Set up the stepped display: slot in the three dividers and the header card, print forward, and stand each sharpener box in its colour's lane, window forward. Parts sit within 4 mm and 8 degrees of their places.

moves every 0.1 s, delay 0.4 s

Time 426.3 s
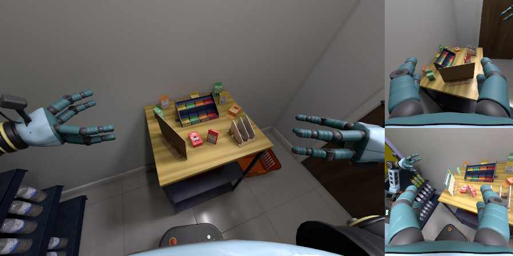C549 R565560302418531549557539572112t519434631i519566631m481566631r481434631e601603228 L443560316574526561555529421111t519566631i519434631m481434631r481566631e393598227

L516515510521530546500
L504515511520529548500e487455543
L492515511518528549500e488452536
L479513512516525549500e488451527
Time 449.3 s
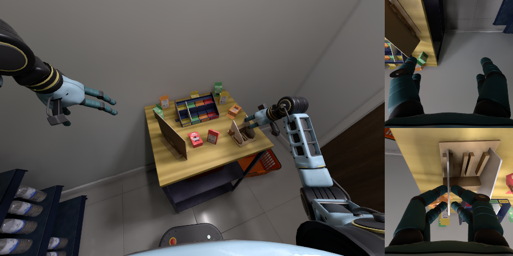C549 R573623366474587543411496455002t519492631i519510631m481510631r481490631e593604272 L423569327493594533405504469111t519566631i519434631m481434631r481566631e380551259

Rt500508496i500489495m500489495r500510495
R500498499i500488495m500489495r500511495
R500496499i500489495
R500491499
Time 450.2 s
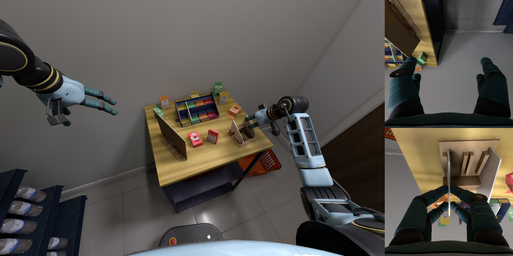C549 R573622366474587543411496455000t519494631i519508631m481508631r481493630e593604272 L423569327493594533405504469111t519566631i519434631m481434631r481566631e380551259

R470449510e505473532
R456455515500501499500e498471536
R444466520e490472538
R435479524501502499500e478476538
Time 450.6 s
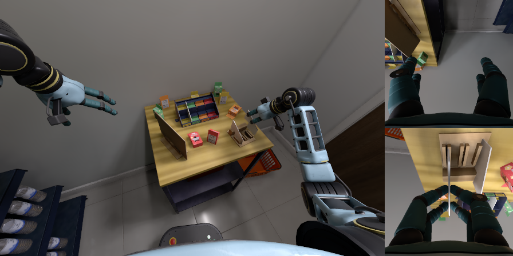C549 R572612366474587543411496455000t519494631i519508631m481508631r481493630e593601276 L423569327493594533405504469111t519566631i519434631m481434631r481566631e380551259

R429491528501503499500
R427501531501503499500
R427509533502503499500
R428516534502503499500
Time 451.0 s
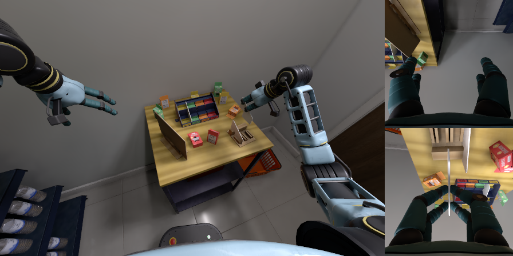C549 R560598371476587543410497456000t519494631i519508631m481508631r481493630e593593287 L423569327493594533405504469111t519566631i519434631m481434631r481566631e380551259

R433522534502503499500e453483523
R438526532502503499500e457478521
R449527528e463477517
R460526523502502499500e467481512
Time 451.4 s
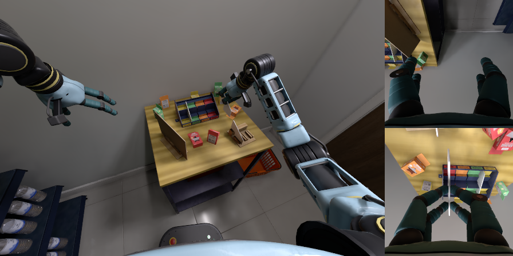C549 R534597382479587544409499459000t519494631i519508631m481508631r481493630e576586300 L423569327493594533405504469111t519566631i519434631m481434631r481566631e380551259

R472523517e475485508
R482519510e483490505
R490514506501501500500e490493502
R496509502
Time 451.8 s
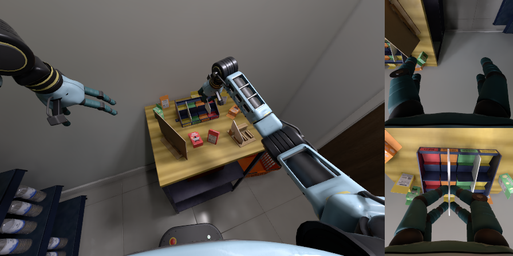C549 R514605393482587545408500462000t519494631i519508631m481508631r481493630e563579306 L424569327493594533405504469111t519566631i519434631m481434631r481566631e380551258

R499506501
hold
hold
hold
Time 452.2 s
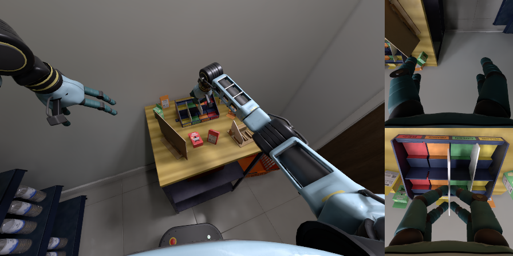C549 R508611396483587546407501463000t519494631i519508631m481508631r481493630e560576307 L424569327493594533405504469111t519566631i519434631m481434631r481566631e380551258

hold
hold
R501499498
R502499498
